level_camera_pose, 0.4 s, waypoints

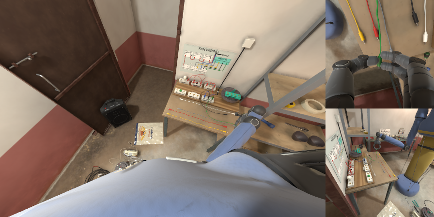R 633 870 371, 6 100 2, 65 -5 76, 3, tips 0 -14 159, 15 11 160, -15 13 160. Base. Camera 1735, 0 84 54, 100 0 0
R658717343506600502565495576003t500500500i500500500m500500500 B500500500

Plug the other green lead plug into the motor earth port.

R661704353516596522590477537000t500507496i500495497m500493496
